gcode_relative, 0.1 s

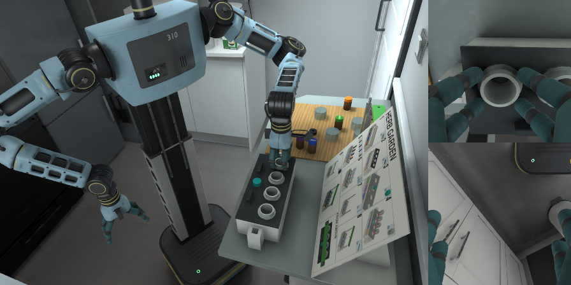R 212 -319 -6, 0 0 -100, 0 100 0, 112, tips 19 -66 131, 19 66 131, -19 66 131, -19 -66 131. L 410 185 93, 0 0 -100, 56 -83 0, 33, tips 18 25 131, 19 -24 131, -19 -24 131, -19 24 131. Base. Camera 906 -324 761, -68 38 -62, 57 81 -14

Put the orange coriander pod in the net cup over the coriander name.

T2 G91 G1 X-2.8 Y7.7 Z14.3 A0.0 B0.1 C0.5 S39.5
T2 M100 (thumb) 0.0 1.6 0.2
